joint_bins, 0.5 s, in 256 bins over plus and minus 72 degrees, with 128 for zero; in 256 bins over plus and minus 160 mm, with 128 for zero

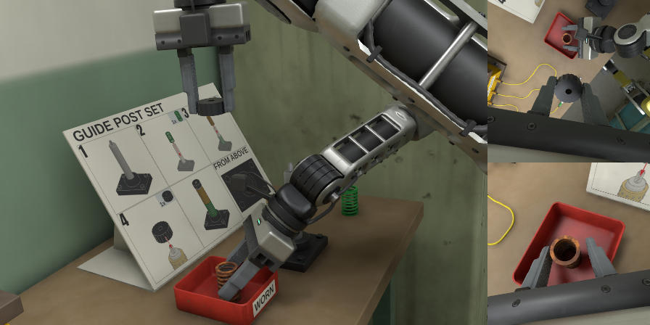R joints 85 -2 -103 75 -125 41 49, 523 188 35, 48 52 -71, 74 -68 0, 50. L joints 139 27 -126 69 133 -98 153, 488 211 322, 0 0 -100, -84 -54 0, 36. Torso joints 374. Camera 6 659 454, 66 -68 -31, -74 -67 -9

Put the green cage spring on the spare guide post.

139 147 131 164 125 140 143 115 128 128 128 128 128 128 128 3 127
